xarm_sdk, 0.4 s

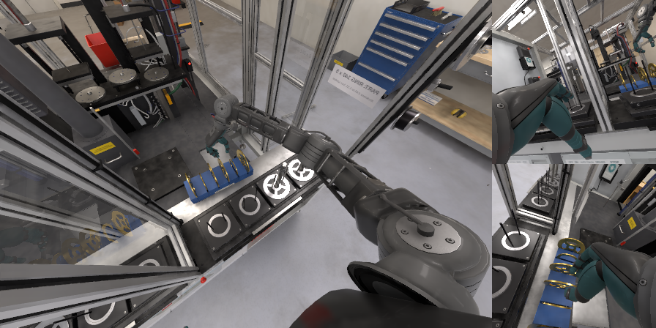R 602 -275 260, -23 -15 -96, 44 86 -24, 32, tips 15 23 125, 21 70 126, 4 71 125, -12 71 122. L 174 183 153, 65 -17 -74, -76 -20 -62, 96, tips 15 12 123, 21 -106 124, 4 -106 125, -13 -107 122. Base. Camera 210 -48 860, 38 -37 -85, -70 -72 0
right.set_servo_cartesian([601.5, -275.0, 259.9, -165.8, -7.5, 151.0])
right.set_gripper_position(287)
right.move_thumb(14.9, 23.1, 124.5)
right.move_index(20.9, 70.3, 125.6)
right.move_middle(4.1, 70.6, 124.8)
right.move_ring(-12.4, 71.2, 121.7)
left.set_servo_cartesian([174.2, 182.8, 153.3, -139.8, -14.8, -87.5])
left.set_gripper_position(850)
left.move_thumb(15.0, 12.0, 123.1)
left.move_index(21.1, -105.7, 124.2)
left.move_middle(4.0, -106.2, 125.3)
left.move_ring(-12.6, -106.9, 121.5)
base.move(0.0, 0.0, 0.0)

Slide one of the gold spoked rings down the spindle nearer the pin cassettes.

right.set_servo_cartesian([621.0, -166.4, 254.4, -174.1, 1.0, 160.1])
right.set_gripper_position(285)
right.move_thumb(15.1, 23.1, 124.9)
right.move_index(20.9, 70.3, 124.8)
right.move_middle(4.1, 70.8, 124.8)
right.move_ring(-12.5, 71.1, 121.8)
left.set_servo_cartesian([174.3, 182.8, 153.3, -139.8, -14.8, -87.5])
left.move_index(21.1, -105.6, 124.2)
base.move(-0.2, -0.1, 0.0)
